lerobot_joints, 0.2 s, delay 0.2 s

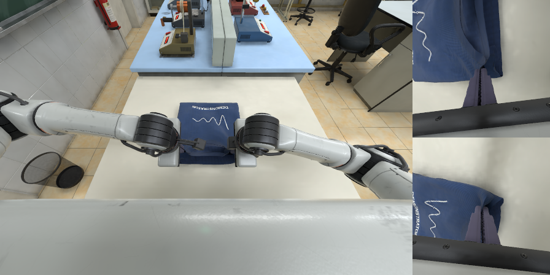R joints 47 32 -68 131 -142 108 170, 375 -105 856, 34 0 -94, -94 0 -34, 4. L joints 76 34 -96 131 -128 90 8, 376 98 857, 34 0 -94, -94 1 -34, 2. Torso joints 365. Base. Head 0 58. Camera 139 0 1319, 53 0 -85, 0 -100 0
{"right_j1.pos": 46.5, "right_j2.pos": 31.8, "right_j3.pos": -67.8, "right_j4.pos": 131.3, "right_j5.pos": -141.7, "right_j6.pos": 107.6, "right_j7.pos": 170.1, "right_grip.pos": 3, "left_j1.pos": 75.6, "left_j2.pos": 34.0, "left_j3.pos": -95.9, "left_j4.pos": 130.7, "left_j5.pos": -128.0, "left_j6.pos": 89.9, "left_j7.pos": 7.8, "left_grip.pos": 2, "t1.pos": 364.9, "forward.pos": 0.0, "left.pos": 0.0, "turn_left.pos": 0.0, "pan.pos": 0.0, "tilt.pos": 58.0}

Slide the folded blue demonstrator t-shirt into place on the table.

{"right_j1.pos": 47.9, "right_j2.pos": 30.8, "right_j3.pos": -66.0, "right_j4.pos": 133.3, "right_j5.pos": -139.1, "right_j6.pos": 111.1, "right_j7.pos": 171.2, "right_grip.pos": 0, "left_j1.pos": 77.3, "left_j2.pos": 33.9, "left_j3.pos": -93.9, "left_j4.pos": 132.5, "left_j5.pos": -124.9, "left_j6.pos": 92.1, "left_j7.pos": 8.5, "left_grip.pos": 1, "t1.pos": 364.9, "forward.pos": 0.0, "left.pos": 0.1, "turn_left.pos": 0.0, "pan.pos": 0.0, "tilt.pos": 58.0}
